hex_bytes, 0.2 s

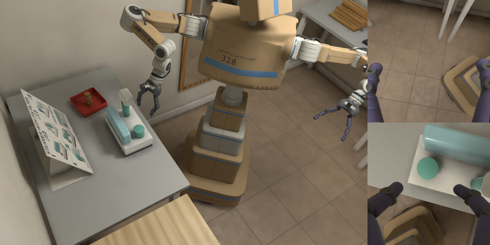R -100 1095 996, -30 90 -33, -70 3 71, 70, tips 0 -44 146, 0 43 147. L 742 1050 894, -54 73 -42, -68 -9 73, 126, tips 0 75 146, 0 -74 147. Base. Camera 1320, 6 76 64, 100 -7 0

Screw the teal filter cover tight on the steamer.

7DA80275C8388A06FF7118008008008008008007FD8017FD800800800000800800800800800800800800800
